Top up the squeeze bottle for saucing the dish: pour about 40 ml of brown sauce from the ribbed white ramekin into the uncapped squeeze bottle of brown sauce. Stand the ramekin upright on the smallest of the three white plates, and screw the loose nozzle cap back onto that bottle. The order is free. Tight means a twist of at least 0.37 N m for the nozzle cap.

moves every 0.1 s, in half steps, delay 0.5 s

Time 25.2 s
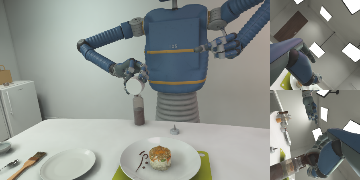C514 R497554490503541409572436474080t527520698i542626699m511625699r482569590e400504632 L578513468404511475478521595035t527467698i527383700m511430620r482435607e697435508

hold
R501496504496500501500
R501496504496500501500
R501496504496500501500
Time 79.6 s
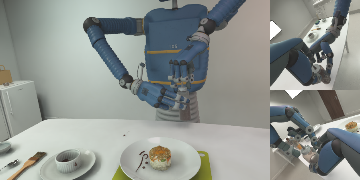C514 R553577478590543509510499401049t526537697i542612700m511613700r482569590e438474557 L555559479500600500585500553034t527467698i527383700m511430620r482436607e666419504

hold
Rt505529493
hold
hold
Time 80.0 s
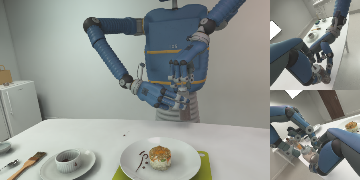C514 R553577478590543509510499401049t526537697i542612700m511613700r482569590e438474557 L555559479500600500585500553034t527467698i527383700m511430620r482436607e666419504

hold
hold
hold
hold
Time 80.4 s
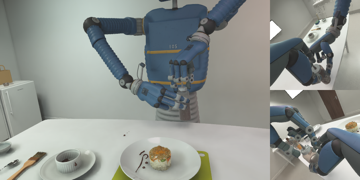C514 R553577478590543509510499401049t526537697i542612700m511613700r482569590e438474557 L555559479500600500585500553034t527467698i527383700m511430620r482436607e666419504

hold
hold
L503500505t500493500i500505500
L505504505
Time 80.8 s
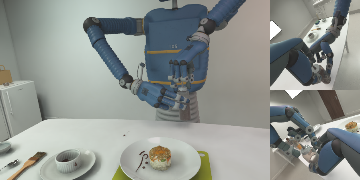C514 R553577478590543509510499401050t527537697i542613700m511612700r482569590e438474557 L555559479500600500585500553034t527467698i527383700m511430620r482436607e666419504

L507504505t500494500i501506500
L503500505500502500500t500495500i501506500
L501498504500512500500t500495500i501506500
L500496502500526500500t500495500i500505500
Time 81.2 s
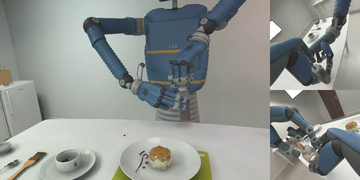C514 R553577478590543509510499401050t527537697i542613700m511612700r482569590e438474557 L555559479500600500585500553034t527467698i527383700m511430620r482436607e666419504

L499498504500534500500t500495499i500505499m500500499r500500499
L500498502498538500500t500486496i502515496m500500496r500499496
L500498502498538500500t501476493i504525493m500501495r500500495
L499498504500538498500t500473492i505527492m500501495r500500495
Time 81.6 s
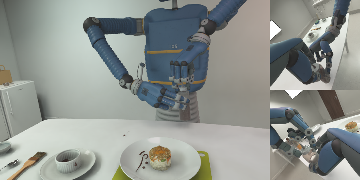C514 R553577478590543509510499401050t527537697i542613700m511612700r482569590e438474557 L556560479500600500585500553024t527459698i528390700m511430620r482436607e667420504

L499496504500538498500t498473492i505528492m500500495r500500495
L499496504500536498500m500500495r500500495
L501498504500526500500t494474493m500500495r500499496
Rt501532492i499486497 Lm500500495r500499496
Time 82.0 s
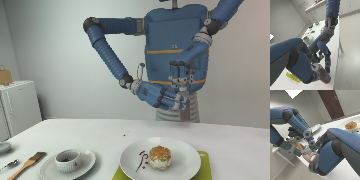C514 R553577478590543509510499401050t528537698i542612700m511612699r482569590e438474557 L556560479499600500593501537020t529457698i528392700m511430618r482435605e662414506

Lt492474492m500500495r500499496
Lt491474492m500500495r500499496
hold
Rt499532492m500491497 Li505529491m500499497r500498497
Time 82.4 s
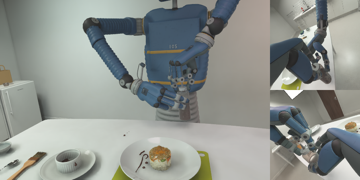C514 R553577478590543508509499400050t529535698i541611699m511610699r482569590e437474558 L556560479500600500599500515019t533456698i528392700m511430612r482435598e652408509

L499498504500508500500
L499498504500516500500t490474492m500498498r500498498
L499498504498524500500
L500498502498528500500
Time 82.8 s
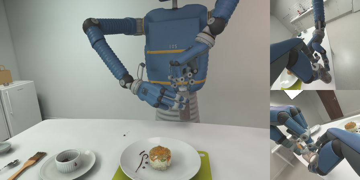C514 R553577478590543507509499400050t529535698i542611699m511610698r482569590e437475558 L556560479500600500599500511018t534456698i528392700m511431605r482434593e650408509

L502498502500526498500
R503496507500496500500
Lt491475492
L500496500498504500500
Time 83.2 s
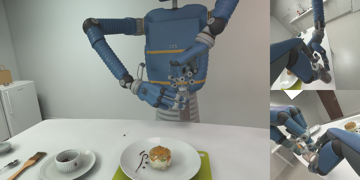C514 R553577478590543507509499400050t529535698i542611699m511610698r482569590e437475558 L556560479500600500599500510019t534456698i528392700m511430602r482432590e649408509

Rt498531492
hold
hold
Lt490475493
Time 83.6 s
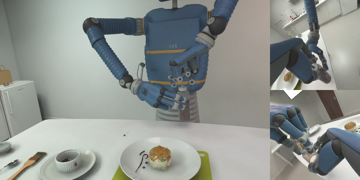C514 R553577478590543508509500400050t529536698i542612699m511611698r482569590e437474558 L556560480500600500600500496018t531455698i528393699m511428601r481431590e644407509

hold
hold
hold
Rt497531492 Lt489475492i505529492
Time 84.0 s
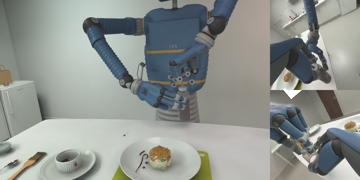C514 R553577478590543508509500400050t529536698i542612699m511611698r482569590e437474558 L556560480500600500600500496018t531455698i528393699m511428601r481431590e644407510

hold
hold
hold
hold
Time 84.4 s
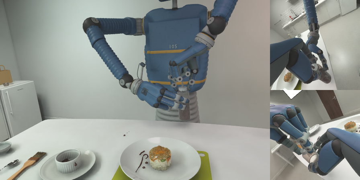C514 R553577478590543508509500400050t529536698i542612699m511611698r482569590e437474558 L556560480500600500600500496018t531455698i528393699m511428601r481431590e644407510

Rt496530492
Lt488475492i505529491
hold
hold
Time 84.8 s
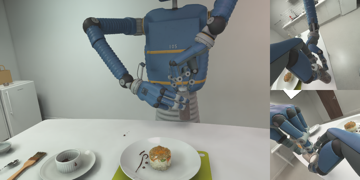C514 R553577478590543508509500400050t529536698i542612699m511611698r482569590e437474558 L556560480500600500600500496018t531455698i528394700m511428601r481431590e644407510

hold
hold
hold
Rt495530492
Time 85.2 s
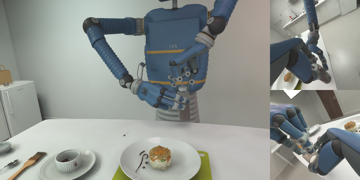C514 R553577478590543508508501400050t529536698i541612699m511611698r482569590e437474558 L556560480500600500600500496018t531455698i528394700m511428601r481431590e644407510

hold
Lt487475492
hold
hold
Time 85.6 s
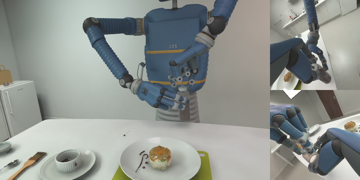C514 R553577478590543508508501400050t529536698i541612699m511611698r482569590e437474558 L556560480500600500600500496018t530455698i528394700m511428601r481431590e644407510

hold
hold
hold
hold
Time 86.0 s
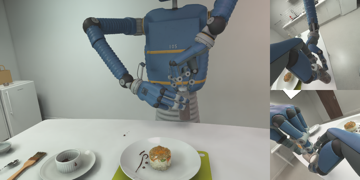C514 R553577478590543508508501400050t528536698i541612699m511611698r482569590e437474558 L556560480500600500600500496018t530455698i528393700m511428601r481431590e644407510

hold
hold
Rt494530492m500490498
hold
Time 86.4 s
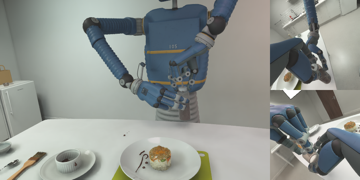C514 R553577478590543508508501400050t528536698i541612699m511611698r482569590e437474558 L556560480500600500600500496018t529455698i528393700m511428601r481431590e644407510

hold
hold
hold
Rt500526493i499482497m500490497
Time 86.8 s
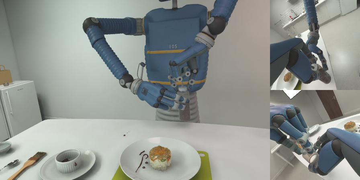C514 R553577478590543508508501400050t528536698i541612699m511611698r482569590e437474558 L556560480500600500600500496018t529455698i528393700m511428601r481431590e644407510

hold
hold
hold
Rt501526493i499482496
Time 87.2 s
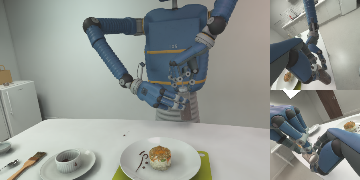C514 R553577478590543508508501400047t523540697i541614700m511611699r482569590e437474558 L556560480501600500600499496018t524455697i528394700m511428601r481431590e644406510

hold
hold
Lt493476492
Rt502526493
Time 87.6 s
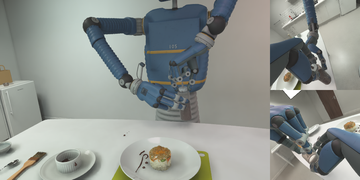C514 R553577478590543508508501400047t523540697i542614700m511611699r482569590e437474557 L556560480501600500600499495018t524455698i528394700m511428601r481431590e644406510

hold
hold
Lt494474492
hold
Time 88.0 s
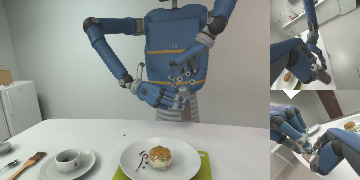C514 R553577478590542508508501400046t523540697i542614700m511611699r482569590e437474557 L556560480501600500600499495018t524455698i528394700m511428601r481431590e644406510

Rt503526493
hold
hold
Lt495474492
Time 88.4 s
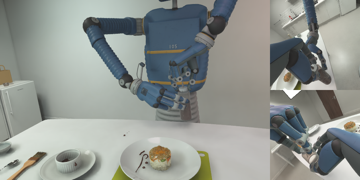C514 R553577478590543508509501400046t524540697i542614700m511610699r482569590e437474557 L556560480501600500600499495019t524456697i528395700m511428601r481431590e644406510

hold
hold
hold
hold
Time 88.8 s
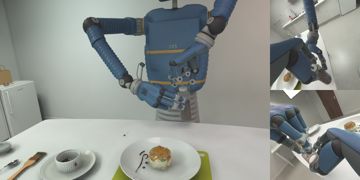C514 R553577478590543508509501400047t525539697i542614700m511610699r482569590e437474557 L556560480501600500600499495018t524456697i528395700m511428601r481431590e644406510

hold
Lt496477494i504524493
Rt503527493i499481496m499491497 Lt498490497i502511497
Lt500501500i500499500
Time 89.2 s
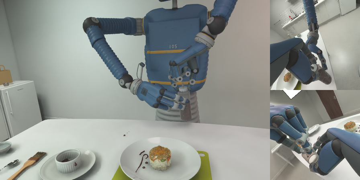C514 R553577478590543508509501400046t525539697i542614700m511610699r482569590e437474557 L556560480501600500600499495018t524456697i528395700m511428601r481431590e644406510

Lt500502500i500498500
L500498498t498502500i499497500
Lt498503500i500497500
Lt499509500i499491500m500501506r500502505
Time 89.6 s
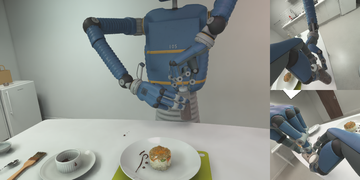C514 R553577478590543508509501400046t525539697i542614700m511610699r482569590e437474557 L556560480501600500600499495018t524456697i528395700m511428601r481431590e644406510

Rt506526493 Lt500514500i499487500m500501509r500502508
Lt501511500i499490500m499500509r500502508
Lt501505500m499500510r500501509
Lt501500500m499500509r500502508
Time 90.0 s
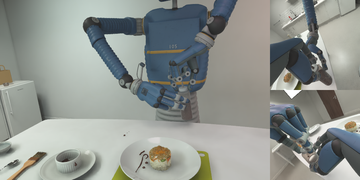C514 R553577478590543509510500400046t524540697i543614700m510610699r482569590e438473557 L556560480501600500600499494023t526459698i528392700m511428601r481431590e643406510

Lm500500504r500502507
Rt507526493i497481495 Lt500499500m500500503
L500486502500490500500i500501500m500500502
L500470502500474500500e502484512
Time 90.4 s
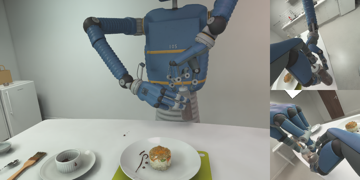C514 R553577478590543509510500401046t524540697i543613700m510610699r482569590e438473557 L556560479500600500600500494041t525472698i527380700m511429610r482433597e644407510

L504444503500464500500e512462530
L510422503500460500500m500500501e509444548
Rt507527493 L529420496500462502500e519442551
L555434486500464500500e530452547
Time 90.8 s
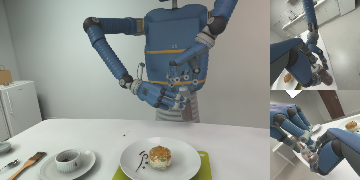C514 R553577478590543509511500401046t524540697i543613700m510609699r482569590e438473557 L556560479500600500600500494042t526472698i527379700m511430617r482436606e644407510

R487490506 L578456475500466500500e541468536
R470484510500502500500 L594470467500468500500e546478531
R449476517500506500500 L600476468502470498500e544482529
R438476523500514500500 L599478470502470498500e536480529
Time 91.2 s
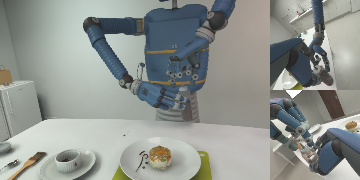C514 R553577478590543510511500401046t525539697i543613700m510609699r482569590e438473557 L557552479500600500599500512041t526472698i527379700m511430619r482436606e648400515

R429482528500524498500 L576482479500476498500
R429488532500532498500 L542488490
R431492532499538496500
R435496533501540496500t507527493i497481495
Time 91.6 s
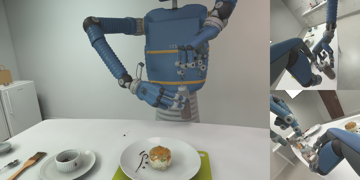C514 R551576479590543509510500401046t525539697i543613700m510609699r482569590e437472558 L568543475499600499594501534041t526472698i527379700m511430619r482436606e660393523

R439498532501540496500
R443498530500540498500
R445500530500542498500 L502498502500500498500
R445498530500542498500
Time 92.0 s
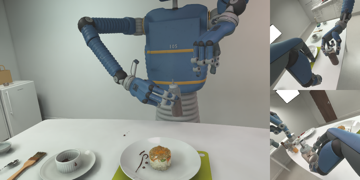C514 R540573482590543497497500400046t525539697i543613700m510609699r482569590e425472570 L582539471498600500588502548041t526472698i527379700m511430619r482436606e672392528

R445498530500542498500
R443500530500542498500
R445500528500540498500
R448502525500538498500e492530511
